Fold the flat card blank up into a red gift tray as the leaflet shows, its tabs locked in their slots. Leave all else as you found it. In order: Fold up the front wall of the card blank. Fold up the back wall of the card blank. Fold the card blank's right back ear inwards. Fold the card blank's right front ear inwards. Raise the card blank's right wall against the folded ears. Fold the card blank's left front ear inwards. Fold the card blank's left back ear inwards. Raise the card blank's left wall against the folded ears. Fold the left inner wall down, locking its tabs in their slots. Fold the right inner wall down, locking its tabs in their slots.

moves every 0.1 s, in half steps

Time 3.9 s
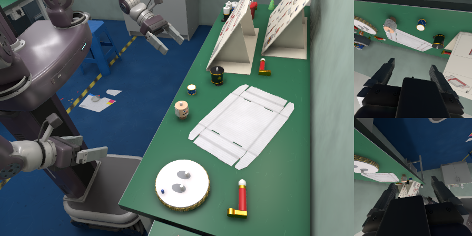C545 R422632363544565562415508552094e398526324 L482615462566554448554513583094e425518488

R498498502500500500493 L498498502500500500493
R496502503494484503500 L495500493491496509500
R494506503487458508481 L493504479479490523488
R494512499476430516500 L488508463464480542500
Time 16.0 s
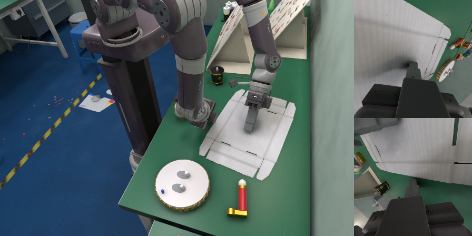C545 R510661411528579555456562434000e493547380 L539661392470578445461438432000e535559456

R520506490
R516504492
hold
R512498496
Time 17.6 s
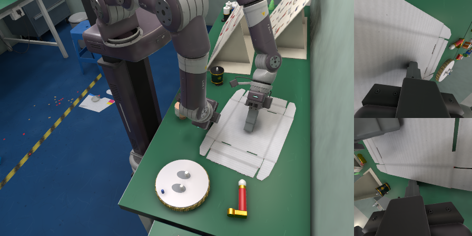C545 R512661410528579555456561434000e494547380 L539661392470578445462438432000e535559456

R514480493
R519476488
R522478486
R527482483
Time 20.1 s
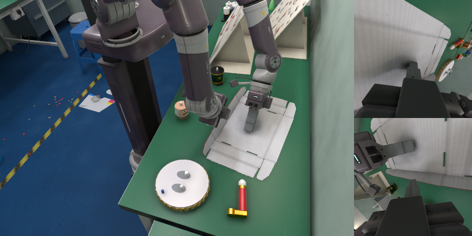C545 R520648398532579552458561432000e491535381 L539661392470578445462437432000e535559456

R585500433488500486500
R591504441488500486500
R594506447487500484500
R597508452485502485500
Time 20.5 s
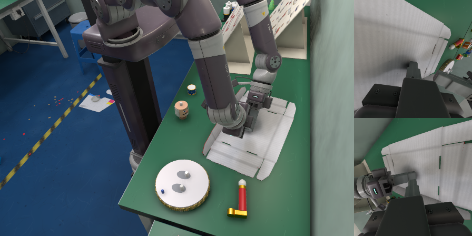C545 R538648385540580546465559427000e495541381 L539661392470578445462438432000e535559456

R599512455485502485500
R600518459487502484500
R599524464487502484500
R593538479485502485500
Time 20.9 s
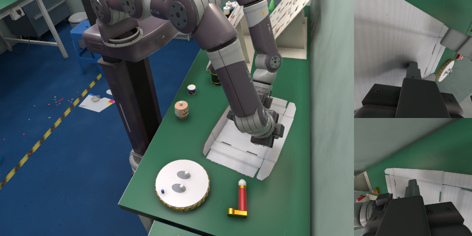C545 R558652376548579538470555422000e500551383 L539661392470578445462438432000e535559456

R581548491488502486500
R551540498492502489500
R520526499
R504514500
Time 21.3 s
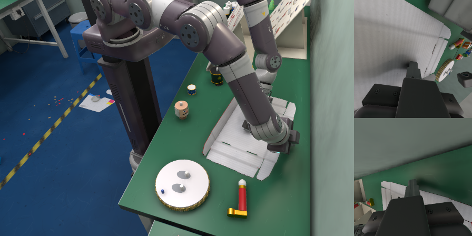C545 R569659375553578533473553419000e504563386 L539661392470578445462437432000e535559456

R501512502
hold
hold
R492504506
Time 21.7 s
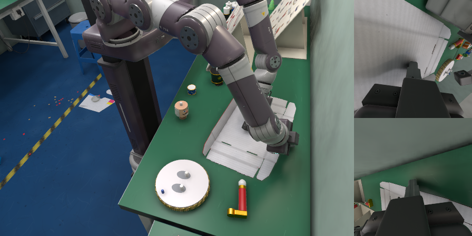C545 R569660375554577533474553419000e504564386 L539661392470578445462437432000e535559456

R485504510
R481504512
R483504511
R489504508
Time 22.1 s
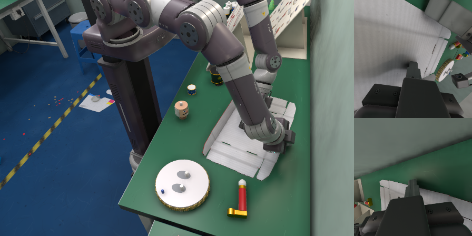C545 R567660376555577532474553419000e503561385 L539661392470578445462437432000e535559456

R489502508
R489498508 L499520503
R490492507
R489486508
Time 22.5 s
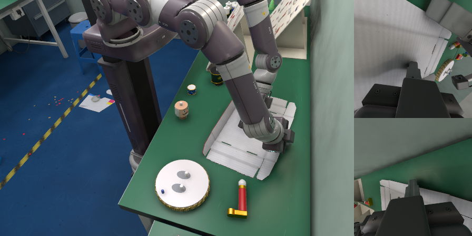C545 R567659376555577532474552419000e503560385 L539661392469578445462437432000e535559456

R489484508
R485480510
R482480514
R497488504
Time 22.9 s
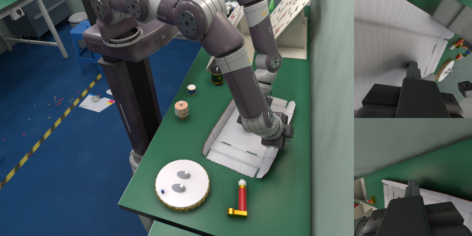C545 R566655377555577532474552419000e503555386 L539661392469578445462437432000e535559456

R516500492
R521520489
R511534494501500502500
R496528505
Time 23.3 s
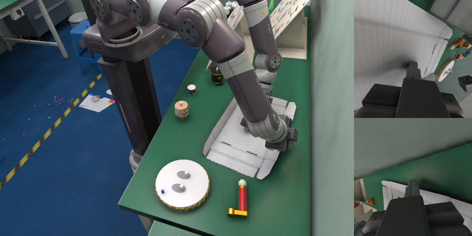C545 R568658376554578533473553419000e504561386 L539661392470578445462437432000e535559456

R487510509
R485494510
R481486512
R478484514
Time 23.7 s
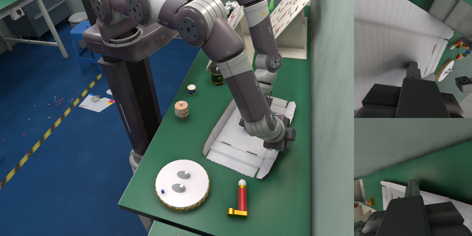C545 R567657376555577532473552419000e503558386 L539661392469578445462437432000e535559456

R475484517
R473488518
R470492520
R465498523
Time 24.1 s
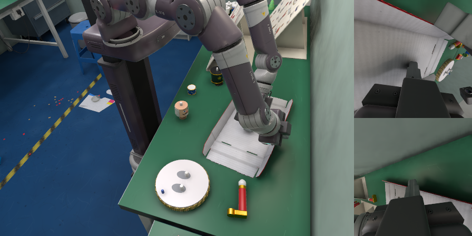C545 R563653379555577532473552419000e502552386 L539661392469578445462437432000e535559456

R463502524
R468506521
R475510517
R481512512
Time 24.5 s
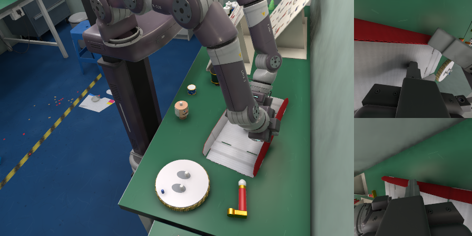C545 R557654383554578533473553419000e501549386 L539661392470578445462437432000e535559456

R485510510
R490506507
hold
R498502501
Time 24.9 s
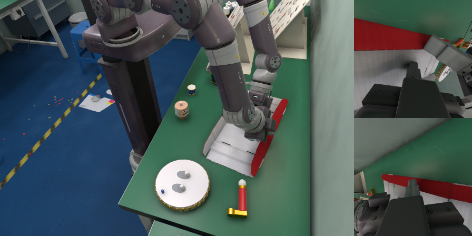C545 R555655384554578533473553419000e501549386 L539661392470578445462437432000e535559456

hold
R502500499
R516492492
R531482482 L499518503
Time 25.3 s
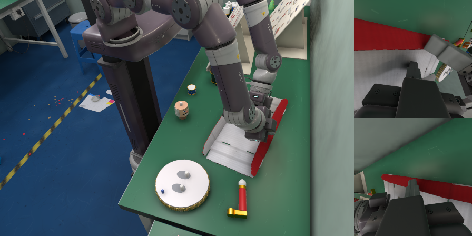C545 R556654383554578533473553419000e501549386 L539661392470578445462437432000e535559456

R542482476
R540484477 L499516503
R527484483
R511482487497502499500
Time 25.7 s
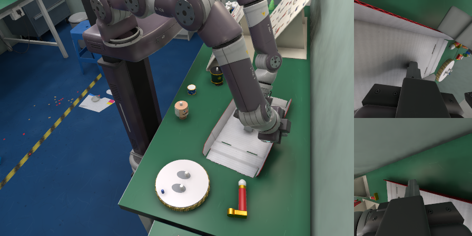C545 R563651379553578533473553419000e502550386 L539661392470578446462438432000e535559456

R498484470488508499500
R488490447481516499500
R481496433476520497500
R479500430474520498500
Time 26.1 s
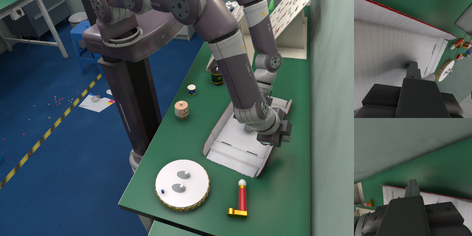C545 R561649369557580519466544417000e500546385 L539661392470578445462438432000e535559456

R478504432474520498500
R477506433476522497500
R476514436476522497500
R476522440476520497500
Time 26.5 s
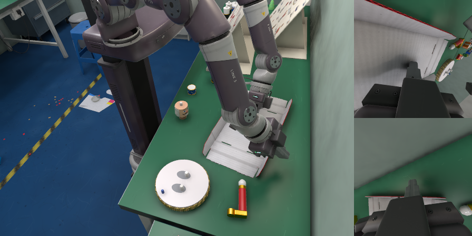C545 R557650355560580496454530416000e497545383 L539661392470578445462438432000e535559456

R483538464484514499500
R488546490
R467518519
R438482537
